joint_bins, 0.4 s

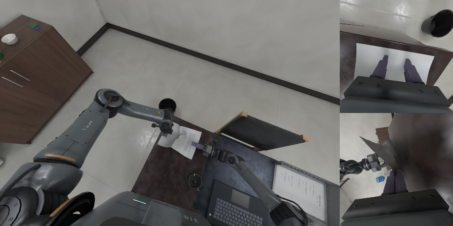R joints 14 44 -64 74 -24 41 -78, 342 -130 812, 17 95 -27, -4 -27 -96, 6. L joints 67 14 -122 83 -50 -17 59, 378 84 784, 0 0 -100, 98 -17 0, 45. Torso joints 549. Base. Head 15 69. Camera 214 14 1656, 35 9 -93, 26 -97 0

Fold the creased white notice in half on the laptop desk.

128 128 128 128 128 128 128 0 126 127 127 125 130 128 126 123 128 128 128 128 128 128
